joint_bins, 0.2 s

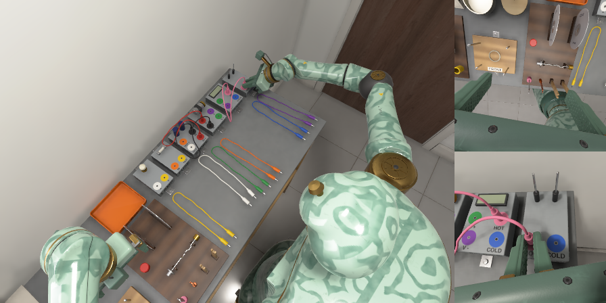R joints 95 63 -99 78 -91 34 -20, 671 -408 57, 66 25 -71, 37 -93 1, 11. L joints -4 125 37 111 164 -112 75, 415 329 314, 0 0 -100, 0 -100 0, 110. Torso joints 237. Base. Camera 215 220 974, 30 -34 -89, -74 -67 0

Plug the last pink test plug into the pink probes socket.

127 125 124 124 133 123 126 0 127 129 128 127 128 129 127 255 128 128 128 128
